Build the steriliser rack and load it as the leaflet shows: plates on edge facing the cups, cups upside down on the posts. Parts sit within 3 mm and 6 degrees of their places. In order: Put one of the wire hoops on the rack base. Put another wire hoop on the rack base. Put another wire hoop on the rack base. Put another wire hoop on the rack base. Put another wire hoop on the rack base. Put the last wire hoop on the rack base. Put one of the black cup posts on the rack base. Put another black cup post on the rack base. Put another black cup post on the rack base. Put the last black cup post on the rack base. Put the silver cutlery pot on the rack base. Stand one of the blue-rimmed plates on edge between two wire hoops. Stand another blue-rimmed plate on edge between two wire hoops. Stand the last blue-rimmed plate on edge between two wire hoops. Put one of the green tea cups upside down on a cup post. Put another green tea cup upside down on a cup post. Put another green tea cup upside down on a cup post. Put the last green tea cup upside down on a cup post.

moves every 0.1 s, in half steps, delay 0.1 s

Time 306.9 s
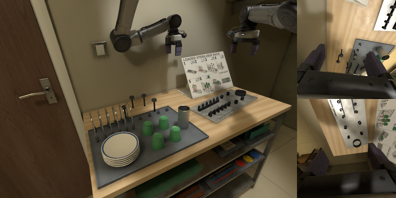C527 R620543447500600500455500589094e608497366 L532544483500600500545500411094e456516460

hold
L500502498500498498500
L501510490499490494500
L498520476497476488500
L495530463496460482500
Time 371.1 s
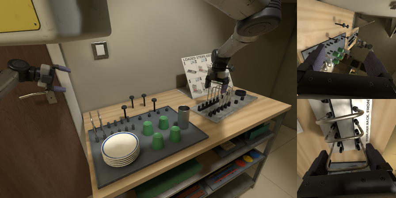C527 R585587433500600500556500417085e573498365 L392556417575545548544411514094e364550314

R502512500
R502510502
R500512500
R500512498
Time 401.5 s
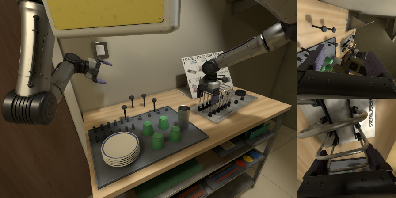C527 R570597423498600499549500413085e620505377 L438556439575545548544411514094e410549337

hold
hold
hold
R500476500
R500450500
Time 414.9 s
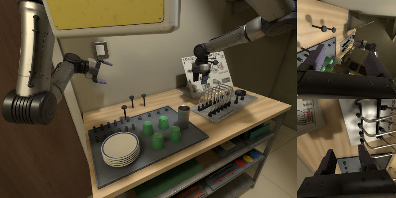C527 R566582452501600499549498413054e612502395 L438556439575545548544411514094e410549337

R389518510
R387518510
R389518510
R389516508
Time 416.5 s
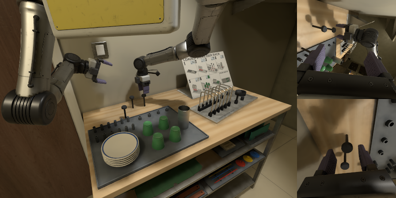C527 R482595459500600500549500413054e552524424 L438556439575545548544411514094e410550337

R502498500500500502500
hold
R500504500
R498522498
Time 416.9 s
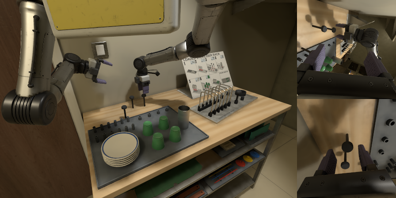C527 R482595459500600500549500413054e552524424 L438556439575545548544411514094e410550337

R499542494
R499552494
R498550498
R500530502502500500500
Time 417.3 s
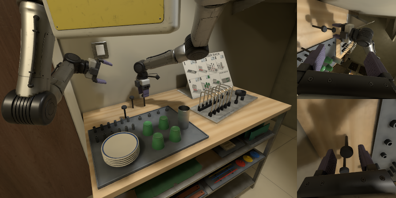C527 R482602458500600500549500413054e550527422 L438556439575545548544411514094e410550337

R500512500
hold
R500500500500500500473
hold
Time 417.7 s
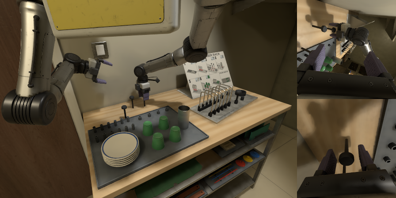C527 R482606458500600500549500413054e548528421 L438556439575545548544411514094e410550337

hold
hold
hold
hold
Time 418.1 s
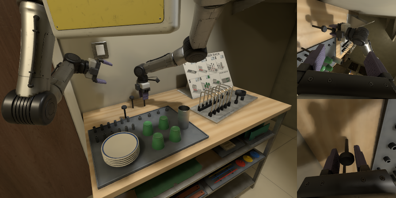C527 R482606458500600500549500413032e548528421 L438556439575545548544411514094e410550337

hold
hold
R500480500500500500496
R502458500
R518436502
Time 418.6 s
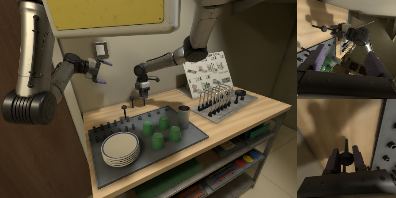C527 R482603458500600501549501413030e549528421 L438556439575545548544411514094e410550337

R538430503500498500500e557464515
R572446505e578464507
R600472507498496500500
R616490507498496500500
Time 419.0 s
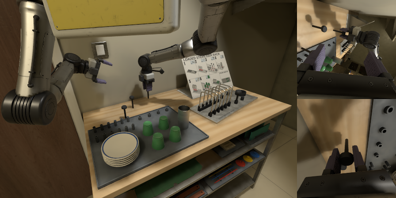C527 R492592459500600501550501414030e560521424 L437556439575545548544411514094e410550337

R618490507500496500500
R616490509500496500500
R616488509500496500500
R616490509500496500500
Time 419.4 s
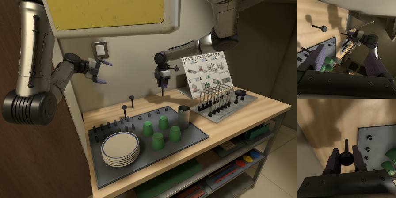C527 R516589460499600500553501415030e579517419 L438556439575545548544411514094e410550337

R616488507500496500500
R616488509500496500500e567464468
R616488509500494500500
R616490509
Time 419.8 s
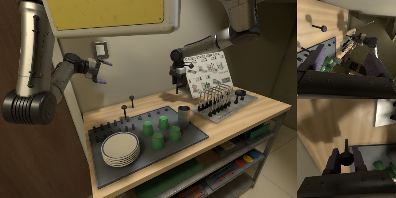C527 R539587462499600501556501417030e594511412 L438556439575545548544411514094e410550337

R614490506498496498500
R614488508498496498500
R614488508500496500500
R618488509500496500500
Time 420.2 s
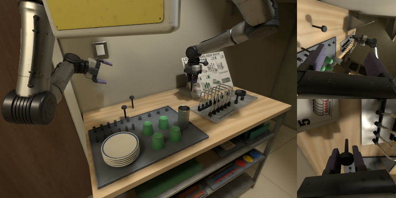C527 R563585464500600500558500419030e605505404 L437556439575545548544411514094e410550337

R616488507500496500500
R614488508500496500500
R614490508500496500500e524476476
R616492507500496498500
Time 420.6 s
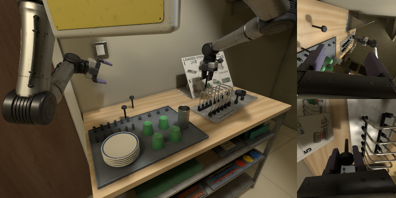C527 R587582465499600500561500420030e612500397 L438556439575545548544411514094e410550337

R614498508502496498500
R602526507500496500500
R584556506500496500500
R552566503
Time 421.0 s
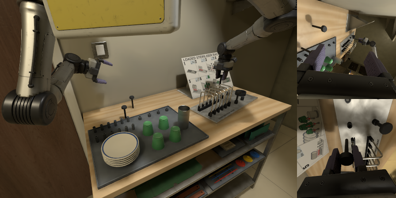C527 R609585467499600500563500422030e614499395 L438556439575545548544411514094e410550337

R524558500
R506538501
hold
hold
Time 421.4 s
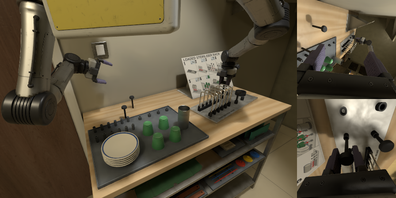C527 R614595467500600500563500423030e609506398 L438556439575545548544411514094e410550337

hold
hold
R500504500502500500500
R502508498504500502500
R502510498
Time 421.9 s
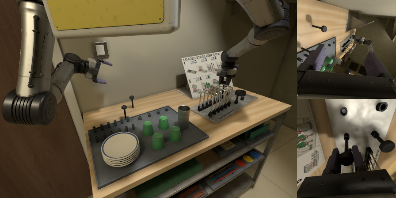C527 R614595467500600501563501423030e609506398 L438556439575545548544411514094e410550337

R502510498
R498512502502500500500
R498512500
R500512498
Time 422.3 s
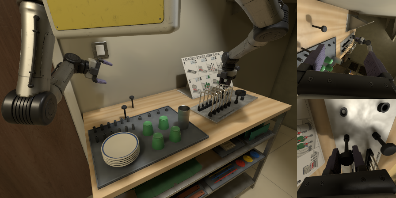C527 R614597467499600502563503423030e608507397 L438556439575545548544411514094e410550337

R502512500
R500512500
R500512500
R500512500
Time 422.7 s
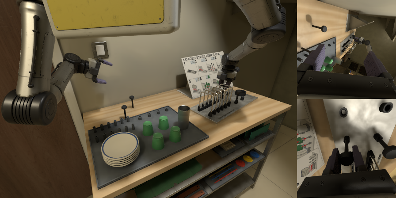C527 R614600467498600503563503423030e607509398 L438556439575545548544411514094e410550337

R500512500
R500512500
R500510500
R500506500
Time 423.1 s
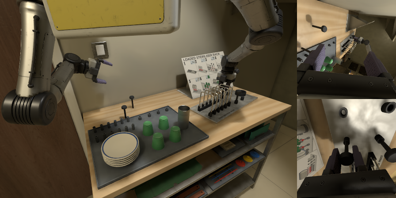C527 R614602467499600503563503423030e606510399 L438556439575545548544411514094e410550337

hold
hold
R500500500
R500500500500500500524
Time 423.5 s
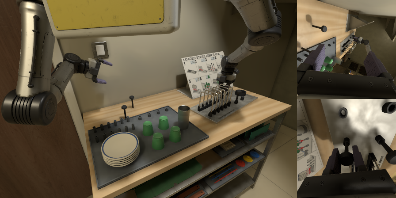C527 R614603467499600503563503423030e605511399 L438556439575545548544411514094e410550337

hold
hold
hold
hold
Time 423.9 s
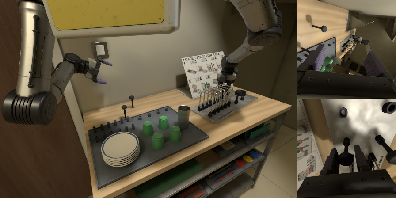C527 R614603467499600503563503423042e605511399 L438556439575545548544411514094e410550337

hold
hold
hold
hold
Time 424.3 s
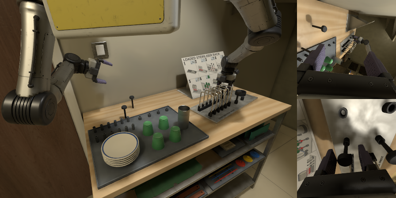C527 R614603467499600503563503423054e605511399 L438556439575545548544411514094e410550337

hold
hold
hold
R500478500
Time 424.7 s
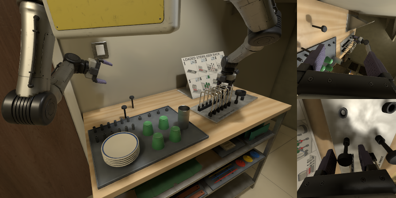C527 R614603467499600503563503423054e605511399 L438556439575545548544411514094e410550337

R498450500e529462489
R492420501
R476408502
R444418501
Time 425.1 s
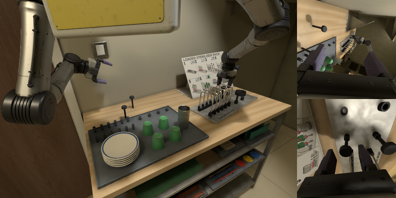C527 R614594467499600503563503423054e610505397 L438556439575545548544411514094e410549337

R414440500
R394472500
R388496500498500500500e488500521
R386512500
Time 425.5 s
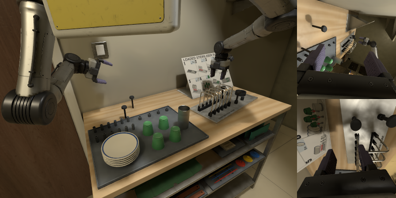C527 R598581467499600503563503423054e614498395 L438556439575545548544411514094e410549337

R385514502
R385516502
R386516500
R386516500
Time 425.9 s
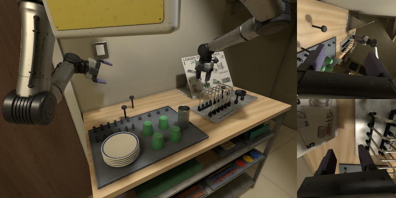C527 R575584467499600502563502423054e609502401 L438556439575545548544411514094e410550337

R386516500498498500500e452522544
R387516502e446522545
R387514502e442524545
R386516500e438526541
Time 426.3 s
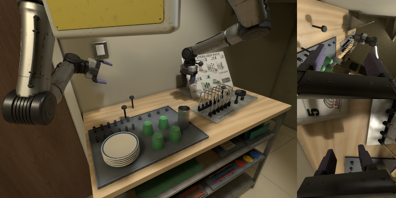C527 R552587467500600501564501423054e599507409 L438556439575545548544411514094e410550337

R386516500
R385516502
R385516502
R388516500498500500500
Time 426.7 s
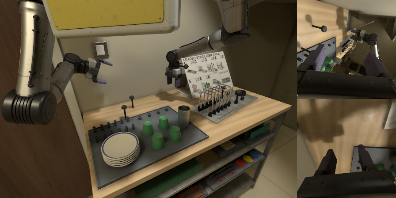C527 R528590467499600501564501423054e586512418 L438556439575545548544411514094e410550337

R388514500
R388514500
R391514502
R410512500
